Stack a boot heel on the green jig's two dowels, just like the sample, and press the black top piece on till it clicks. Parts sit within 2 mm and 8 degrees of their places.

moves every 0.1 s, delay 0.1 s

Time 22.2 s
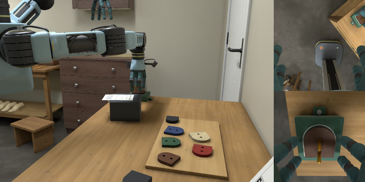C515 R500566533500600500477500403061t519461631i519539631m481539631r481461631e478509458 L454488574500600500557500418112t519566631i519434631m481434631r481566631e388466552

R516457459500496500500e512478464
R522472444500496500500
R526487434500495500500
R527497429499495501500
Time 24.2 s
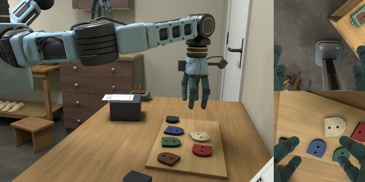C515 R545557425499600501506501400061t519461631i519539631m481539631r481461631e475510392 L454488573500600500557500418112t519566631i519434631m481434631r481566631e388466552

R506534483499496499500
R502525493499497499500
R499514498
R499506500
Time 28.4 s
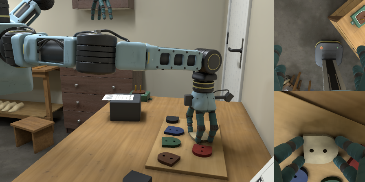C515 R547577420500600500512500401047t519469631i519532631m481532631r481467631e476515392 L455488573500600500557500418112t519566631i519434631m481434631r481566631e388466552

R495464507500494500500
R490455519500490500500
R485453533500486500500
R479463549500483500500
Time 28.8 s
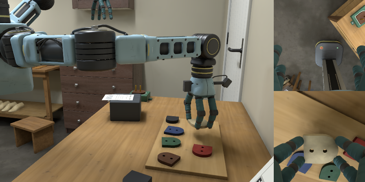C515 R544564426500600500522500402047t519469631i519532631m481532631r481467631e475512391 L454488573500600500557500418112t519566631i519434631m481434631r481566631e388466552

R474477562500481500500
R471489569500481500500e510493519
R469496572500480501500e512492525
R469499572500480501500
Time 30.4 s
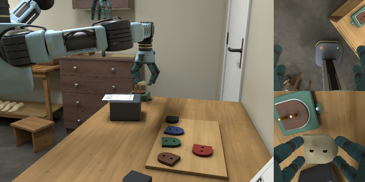C515 R506558521500600499591500460047t519469631i519532631m481532631r481467631e482506448 L454488574500600500557500418112t519566631i519434631m481434631r481566631e388466552

R481506542501483500500
R488508527501486500500
R493508515501490499500
hold
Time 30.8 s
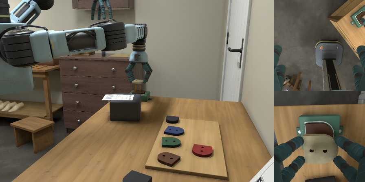C515 R501561532499600499597500477047t519469631i519532631m481532631r481467631e477508459 L454488574500600500557500418112t519566631i519434631m481434631r481566631e388466552

hold
hold
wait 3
R500500498
hold
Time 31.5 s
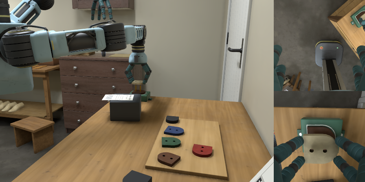C515 R500561533500600500598500478047t519469631i519532631m481532631r481467631e478508459 L454488574500600500557500418112t519566631i519434631m481434631r481566631e388466552

hold
hold
R499501498
R498502498
R498503499
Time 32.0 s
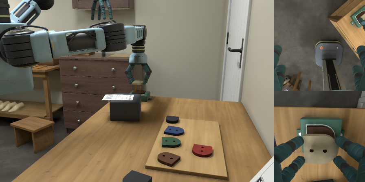C515 R501562532500600500598500478047t519469631i519532631m481532631r481467631e478508459 L454488574500600500557500418112t519566631i519434631m481434631r481566631e388466552

R498504499500499500500
R499505499
R499506499
R499506499
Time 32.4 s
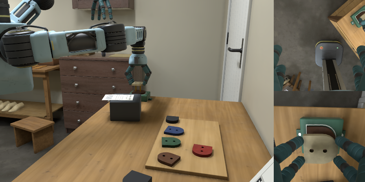C515 R500563532500600500598500479047t519469631i519532631m481532631r481467631e478509459 L454488574500600500557500418112t519566631i519434631m481434631r481566631e388466552

R499507499
R499509499
R499511499
R499512499
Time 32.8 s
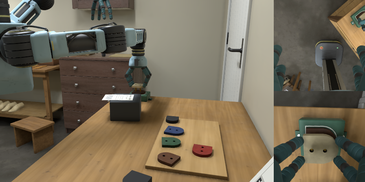C515 R500566532500600500598500479047t519469631i519532631m481532631r481467631e478511459 L454488574500600500557500418112t519566631i519434631m481434631r481566631e388466552

R499512499
R499511499
R499508499
hold
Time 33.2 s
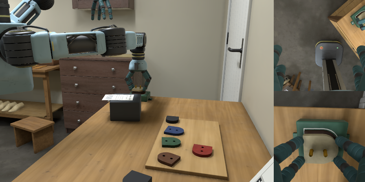C515 R500570532500600500598500479047t519469631i519532631m481532631r481467631e478513459 L454488574500600500557500418112t519566631i519434631m481434631r481566631e388466552

hold
hold
R499500498
hold
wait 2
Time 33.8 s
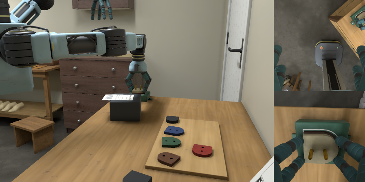C515 R500571532500600500598500479048t519468631i519533631m481532631r481467631e478513459 L454488574500600500557500418112t519566631i519434631m481434631r481566631e388466552

Rt500502500i500498500m500497500r500502500
Rt500499500i500499500m500499500r500499500
Rt500498500i500502500m500502500r500498500
Rt500496500i500504500m500504500r500496500
Rr500497500
Rr500498500
R499499500i500501500
Rt500499500
R499496500m500501500
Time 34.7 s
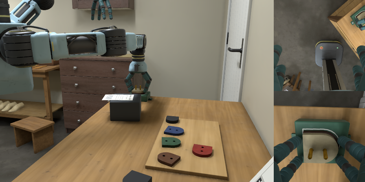C515 R500571532500600500598500479055t519464631i519536631m481535631r481464631e478513459 L454488574500600500557500418112t519566631i519434631m481434631r481566631e388466552

R499490499
R499480498500502500500
R500468495500504500500
R504459485500508500500
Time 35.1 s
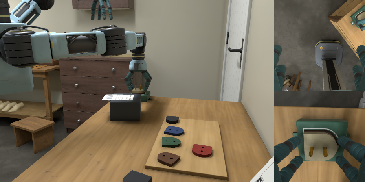C515 R500567532500600500598500478056t519464631i519536631m481536631r481464631e478510458 L454488574500600500557500418112t519566631i519434631m481434631r481566631e388466552

R509456468500513500500
R515464450500517500500
R519478437500520500500
R522490429500522501500
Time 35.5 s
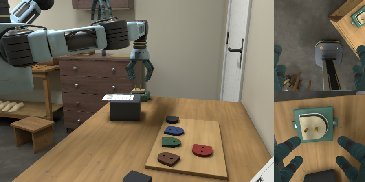C515 R504554521501600500593500463056t519464631i519536631m481536631r481464631e483505444 L454488574500600500557500418112t519566631i519434631m481434631r481566631e388466552

R523498426500523501500
R523500425499524501500e503499437
R522500426499524500500e498501439
R522500426499524500500e494501443
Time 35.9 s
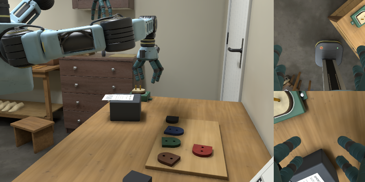C515 R512553497500600501580500440056t519464631i519536631m481536631r481464631e485505422 L454488573500600500557500418112t519566631i519434631m481434631r481566631e388466552

R522500426499524501500
R522500426499523501500
R522500426499523501500
R522500426499523500500
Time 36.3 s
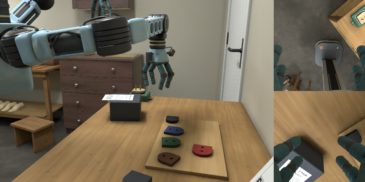C515 R520553472500600501561501420056t519464631i519536631m481536631r481464631e481507403 L454488573500600500557500418112t519566631i519434631m481434631r481566631e388466552

R523500426499524500500
R522500426499524500500
R522500426499524500500
R522500426499523500500
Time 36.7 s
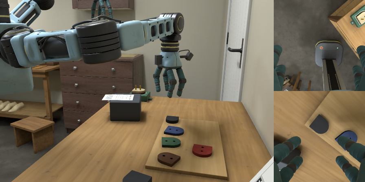C515 R528553447500600501536501407056t519464631i519536631m481536631r481464631e474509390 L454488573500600500557500418112t519566631i519434631m481434631r481566631e388466552

R522500426499523500500
R522500426499523500500
R522501426499524500500
R521509430499524500500
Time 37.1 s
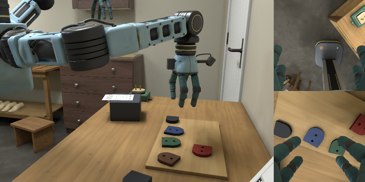C515 R536553422499600501510501400056t519464631i519536631m481536631r481464631e470511384 L454488573500600500557500418112t519566631i519434631m481434631r481566631e388466552

R519522436498524499500
R515533449498523499500
R510538465498521499500
R505534480499518499500
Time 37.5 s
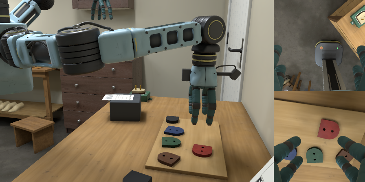C515 R543561401499600501482501402056t519464631i519536631m481536631r481464631e469513382 L454488573500600500557500418112t519566631i519434631m481434631r481566631e388466552

R501526491499514499500
R499515497500509499500
R499507499500505499500
hold
